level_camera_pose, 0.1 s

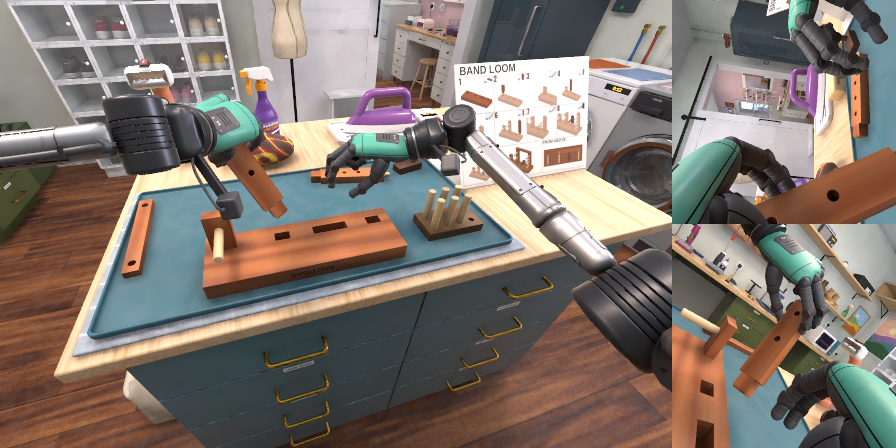R 18 310 481, -50 86 6, -86 -51 9, 32, tips 15 23 125, 24 70 125, 7 70 126, -10 40 66, -22 39 60. L -170 232 467, -33 68 66, -69 30 -66, 38, tips 15 -19 124, 24 -72 125, 6 -72 125, -10 -43 56, -22 -42 50. Base. Head -4 33. Camera 418, 1 65 76, 100 -1 0
R505577370450586506414449509032t500500500i500500500m500500500r500500500l500500500 L458558367467568566431530434038t500500500i500500500m500500500r500500500l500500500 B500500500 E500500

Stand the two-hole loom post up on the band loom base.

Rm500500501r500501499 L464556361467556576418522448024t502473493i499513497m500514495
